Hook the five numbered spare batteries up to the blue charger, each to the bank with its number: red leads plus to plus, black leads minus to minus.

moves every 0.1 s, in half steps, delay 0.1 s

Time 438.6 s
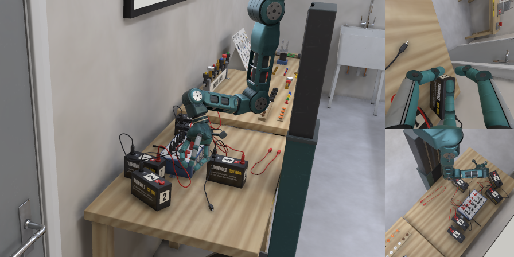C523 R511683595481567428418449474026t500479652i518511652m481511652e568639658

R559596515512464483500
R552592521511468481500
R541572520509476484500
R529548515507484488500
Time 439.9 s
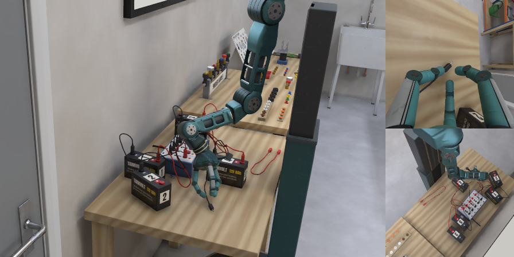C523 R528711598517574435426467442026t500479652i518511652m481511652e560639655

R505540478
R503530488
R502518496
R500510500501500503500
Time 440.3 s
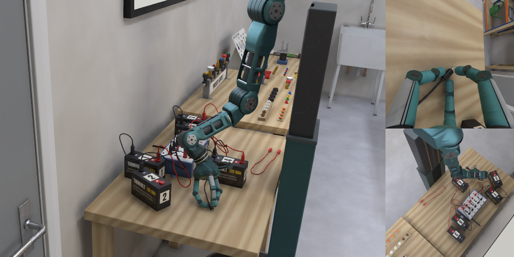C523 R529718594518574435426467442024t500481651i518511652m482510652e556638651

Rt500497502
Rm499501501
Rt500495502
Rt500499502i498499500m500500501
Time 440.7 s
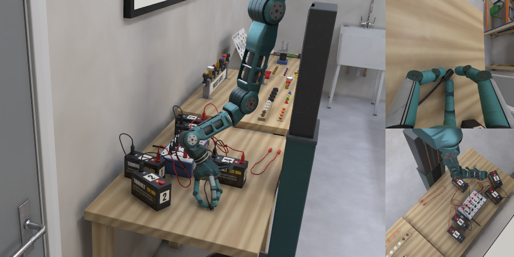C523 R529718594518574435426466441023t500482651i518511652m482510652e556638651

Rt500502501i496498500m502499501
Rm503499501
Rt500502501i496497500m503498501
Rt500497501i496497500m498501501
Ri496497500
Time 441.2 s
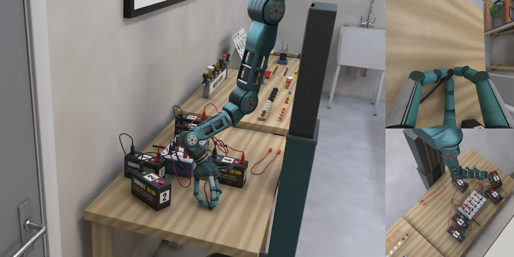C523 R529718594518574435426466441016t500485651i515509653m486508652e556638651

Ri495497500
Ri495497500
Ri495497500
Ri497498500
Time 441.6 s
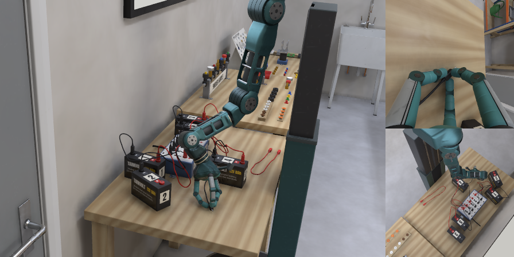C523 R529718594517574435426466441012t500485651i510506653m486508651e556638651

Rt500501500i493496496m504498498
Rt500502500i492496495m506497498
Rt500502499
R500498500
R499490502
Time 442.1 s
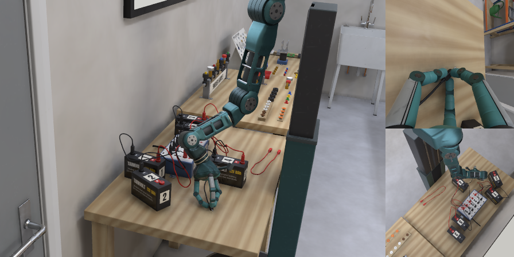C523 R529718594517574435426466442010t500485651i508505652m487508651e556638651

R502478501t500503499
R502472501t500505499i497498499m506496497
R500474500t500506498m507495496
R500482500t500507497i498498499m508494495
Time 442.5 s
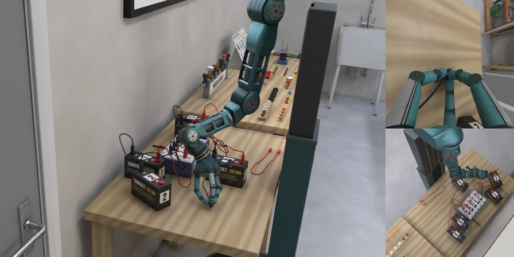C523 R529714594517575436426466441006t500485651i504502650m487507651e558639652

R500490500t500508496i496497498m510493494
R500496500i496498498m509493495
Rt500508496i497498498m509492494
Rm509492495
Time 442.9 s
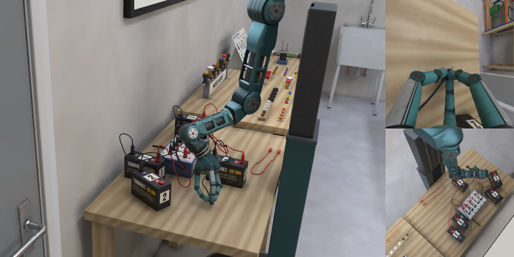C523 R529712594517575436426466441005t500486651i503502650m487507651e559639653

Ri498498499m509492495
Ri498498499m509491495
R500498500500502500500i498498499m508491494
R499484497499514497500i498498499m508491494
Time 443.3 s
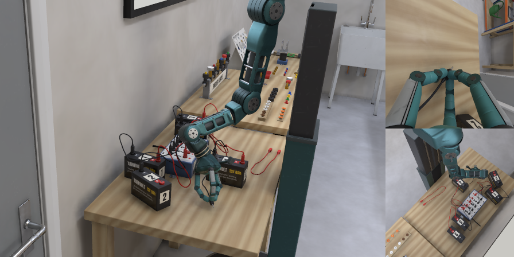C523 R529712594517574435426466442005t500486651i503502650m488507651e559639653

R500468496497530492500t499509496i498498499m508490494
R499452497495546487500t499509496i499498499m508490494
R497440501495556482500i498498499m509490494
R496434505495560476500t499510495i499498499m509489493
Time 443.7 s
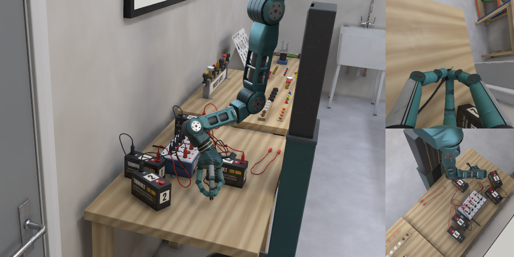C523 R528704593506572431412471462005t500486651i503502650m488507651e564639656

R496432509495560472500t499511494i497497498m510488492
R496432514495560467500t499512494i496496497m512487491
R495432517494556465500t499513493i495496497m513486490
R494430519491554461500t499513493i496496497m513486490
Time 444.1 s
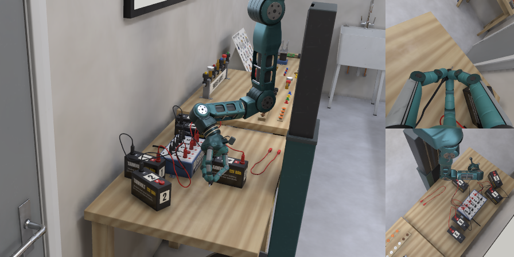C523 R527690595491571430401490503004t500486651i503502650m488507651e574639661

R492430523490554458500t499513493m513486490
R493428525488552458500t499512494i497497498m513486490
R490426528486550457500t499512494i497497498m513486490
R486422531483548458500t499513493i497497498m513485490
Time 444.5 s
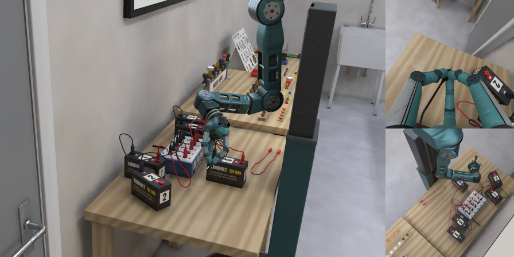C523 R525673601484569430413524543004t500486651i503502650m488507651e584638661

R480418535479546458500t499513493i498497499m513485490
R473414541476546459500t499513493i498498499m513485490
R468412547473546462500t499513493i498498499m512485490
R463412556472544470500t499513493i498498499m512485490
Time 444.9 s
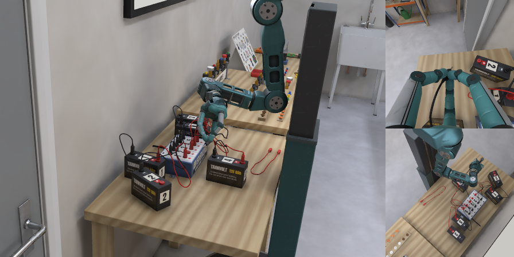C523 R521655609480563425442554561004t500486651i503502651m488507651e587637656

R458416560472542479500t499513493i498498499m512485490
R455424568474540484500t499513493i498498499m512485490
R453430573476538490500t499513494i498498499m512485490
R454436580479536497500t499513494i498498499m512485490
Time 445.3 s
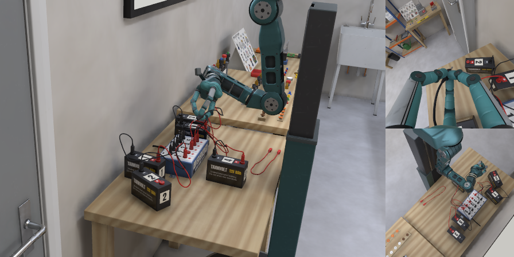C523 R513640621468553422465570562004t500486651i503502651m488507651e585637652

R456442586482536501500t499512494i498498499m512485490
R458450591487536505500t499512493i498498498m512485490
R460456596489536506500t499512493i498498498m512485490
R463462600493536506500t499512493i498498498m512485490
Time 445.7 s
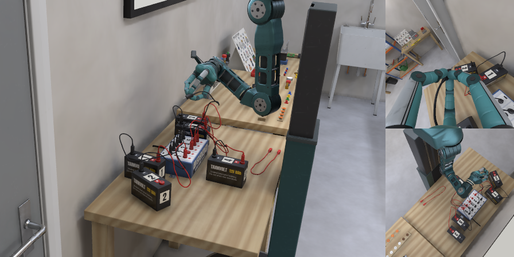C523 R503627641445542428480577560004t500486651i503502650m488507651e576639651

R464468602496536505500t499512493i498498498m512485490
R468474604498534504500t499512494i498498499m512485491
R474480600499532502500t499512494i498498499m511485491
R485488565499522502500t499512494i498498499m511485491
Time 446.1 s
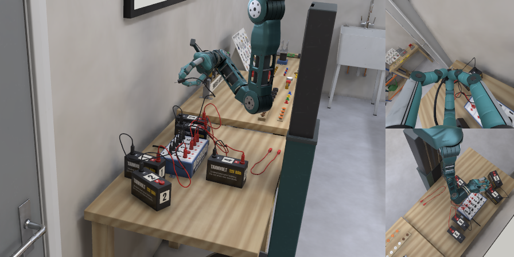C523 R496621663429539442493579561004t500486651i503502650m488507651e569639657

R493496525t499513493i498498499m512485490
Rt499511495i499498500m510487492
Rt499508496i500499500m508489494
Rt499509496i500499500m508489494
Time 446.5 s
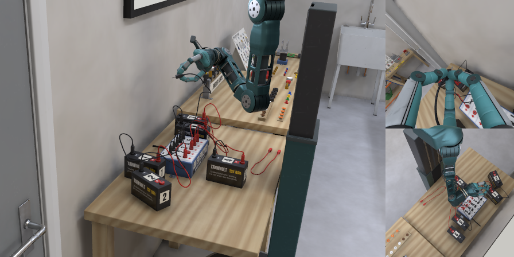C523 R495621666426539445495579561004t500486651i503502651m488507651e568639657

Rt499510495m508489494
R498500504500502500500t499510495m508489493
R493498536501512498500t499510495i500499500m508489494
R486496577502524496500t499510495i500499499m509489493
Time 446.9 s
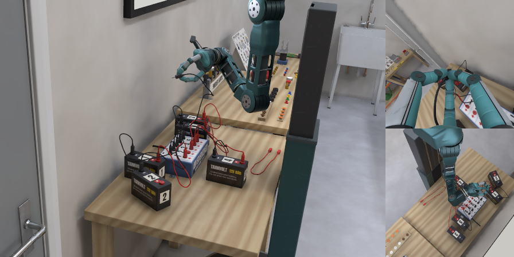C523 R495621667426539445496579561005t500486651i503502651m488507651e568639657

R481500603499532493500t499510495i500499499m509489493
R482506610498534490500t499510495i499499500m509488493
R484512611497534486500t499512494i499498499m511487492
R487518610495534482500t499513493i497497499m512486491
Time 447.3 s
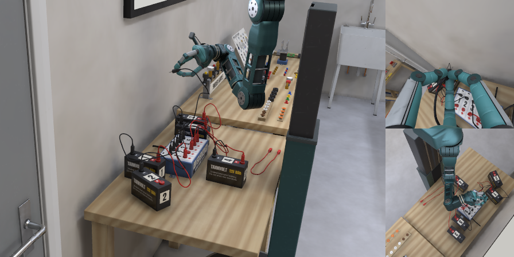C523 R491622691417544465517579559005t500486651i503502651m488507651e564639667

R489526604492534479500t499513493i497497498m513486490
R492534603490536478500t499513493i497497498m513485490
R495542601489534475500t499512493i498497498m513485490
R498548600485534474500t499512493i498498498m512485490
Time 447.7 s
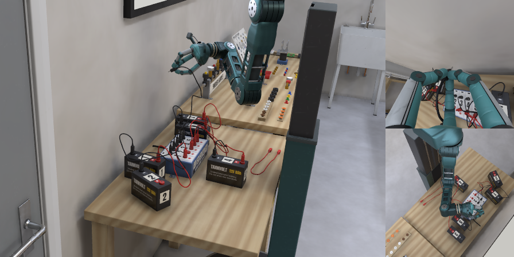C523 R489627710418553479539579548004t500486651i503502651m488507651e563638673

R502554595482534472500t499512494i498498499m512485491
R507560593478534471500t499512494i498498499m512485491
R512566588476534470500t499512493i498498499m512485490
R516572583474536469500t499513493i498498499m512485490
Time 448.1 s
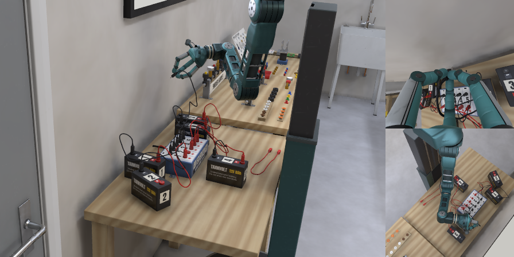C523 R491641733428568489565573522004t500486651i503502651m488507651e561636683

R520576579471536467500t499513493i498498499m512485490
R524580576468536469500t499512494i498498499m512485491
R526582570465538470500t499512494i498498499m512485491
R528586565462540472500t499512493i498498498m512485490
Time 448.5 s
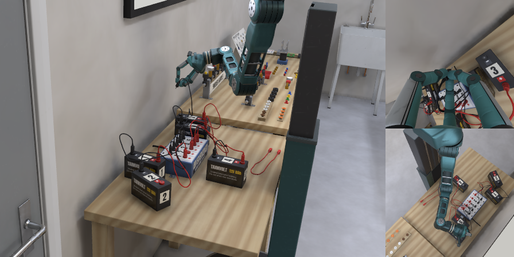C523 R496658748441580488581557487004t500486651i503502651m488507651e560633690

R525586559458542475500t499513493i498498498m513485489
R518586549456544481500t499513493i498498499m512485490
R507584529459544484500t499512494i498498499m511485491
R499582508465538489500t499512494i498498499m511485491
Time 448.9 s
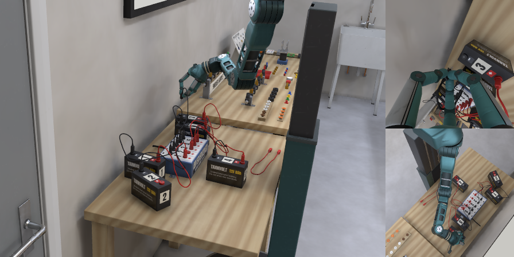C523 R500674758448583480579538452004t500486651i503502650m488507651e559630696

R495562496479524493500t499512494i498498499m511485491
R498536495t499512494i498498499m512485491
R499514497t499511494i499498499m510487492
Rt499508496i500499500m508489494
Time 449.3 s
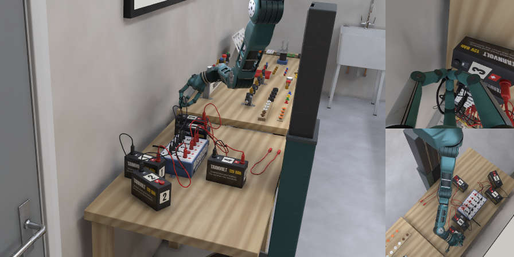C523 R499685758448582476573528437004t500486651i503502651m488507651e558629697

R500500500t499509496i500499500m508489494
Rt499509496i500499500m508489494
Rt499510495m508489493
Rt499510495m508489494
Rt499510495m508489494
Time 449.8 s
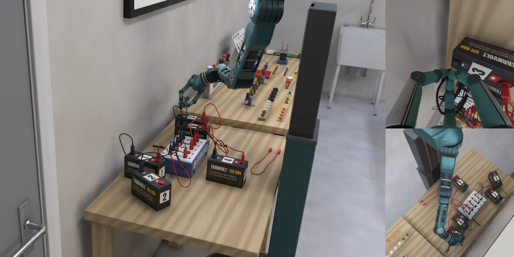C523 R499685758448582477573528437005t500486651i503502651m488507651e558630697

R504504502499502497500t499510495m509489493
R505508504t499510495m509489493
R503512503499500497500t499510495m509489493
R501514503t499510495m509489493
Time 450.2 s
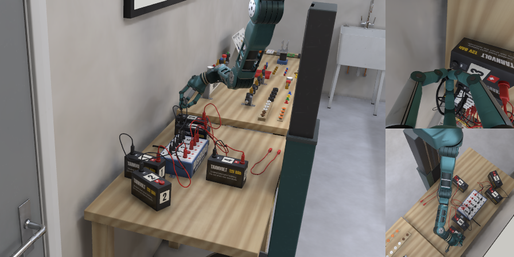C523 R500687758449583476573526437005t500486651i503502651m488507651e558629698

R499512502t499510495m509489494
R500508500t499510495m509489494
R500506500t499510495m509489494
Rt499509495m509489493
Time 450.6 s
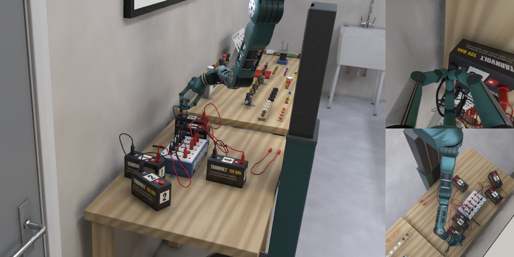C523 R500689758450583476573526437005t500486651i503502651m488507651e557629699

R500506500t499509495m509489493
Rt499509495m509489493
R500506500t499510495i499499499m509488493
R500508500t499511494i499498499m511487492
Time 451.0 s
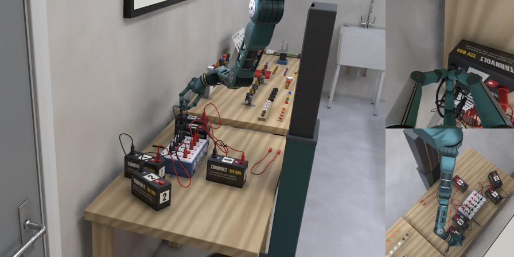C523 R500689758450583476573526437004t500486651i503502651m488507651e557628699

R498508499t499513493i497497498m512486491
Rt499513493i497497498m513486490
Rt499512493i497497498m512486490
Rt499512494i498498499m511486491
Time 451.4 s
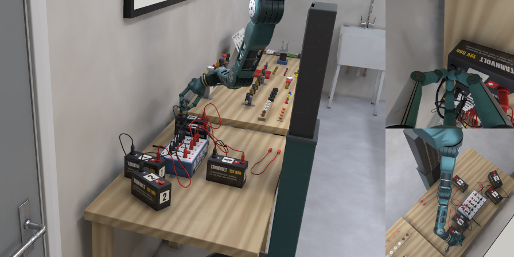C523 R500690758450583476573526437004t500487651i503502650m488507651e557628699

Rt499512494i498498499m511486491
Rt499512494i498498499m511486491
R500500500t499510495i499498499m510488493
Rt500504498i499499500m504495498
R498500499t500499500i501500500m499500500
R500498500t500499500
R503498499t500499500i502501500m499501500
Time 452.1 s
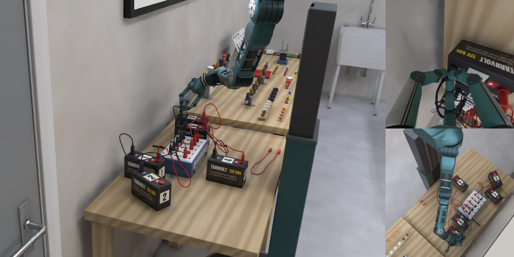C523 R500690758450583476573526437006t500485651i503502651m486508651e557629699

R499492497507498484500t500498500i503502500m499501500
R491484496515498465500t500497499i503502500m498501499
R485478494523496453500m498501499
R485478494526496450500t500500499
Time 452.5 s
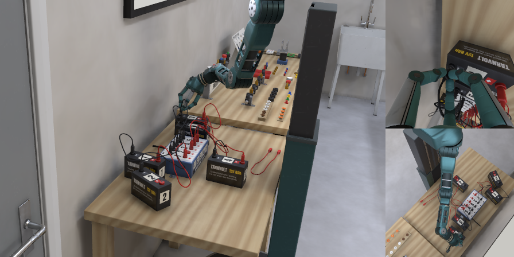C523 R499688758464591482577519439011t500482651i506503650m485509651e554630695

R484480493526498450500t500502500i501501500
R482480492523498451500t500501501i507504501m500500501
R487486494517498466500t500499502i509505502
Rt500498502i509505502m500500502
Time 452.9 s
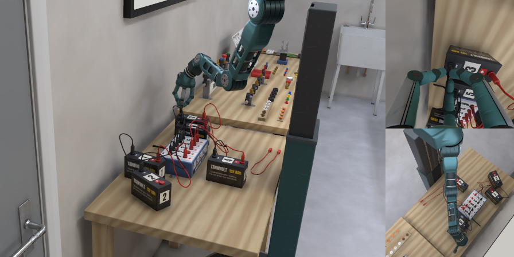C523 R497684757494600496582503443013t500483651i508504651m484509651e548630692

Rt500498501
Rm499500501
hold
hold
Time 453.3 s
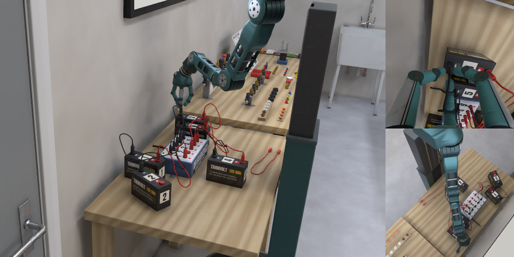C523 R497684757500600500582500443021t500481652i516509653m483510653e547630691

Rt500504500i496498500m504498500
R498500499i495497500m505497500
R498500499t500505500
Rt500505500i495497500m505497500
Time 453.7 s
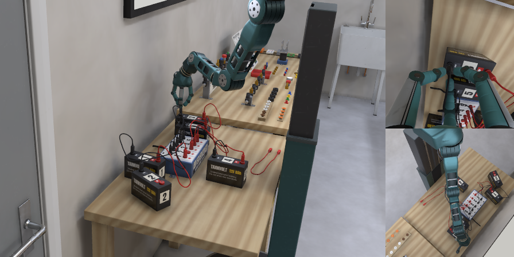C523 R497684757500600500582500443016t500484652i514508653m485508653e547630691

Rt500504500i495497500m505497500
Rt500505500i495497500m505497500
Rt500505500i495497499m505497499
R500502500t500505500i495497499m505497499
